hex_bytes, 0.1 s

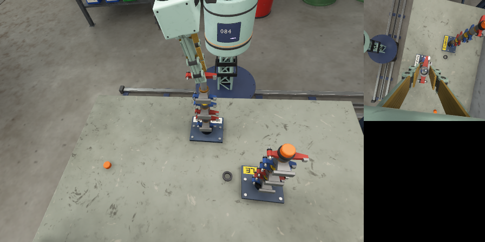R -7 441 452, 17 99 -2, -8 -1 -100, 34. Camera 837, -12 84 53, 99 14 0

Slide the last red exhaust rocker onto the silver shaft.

81A7E581E8067F982AFED
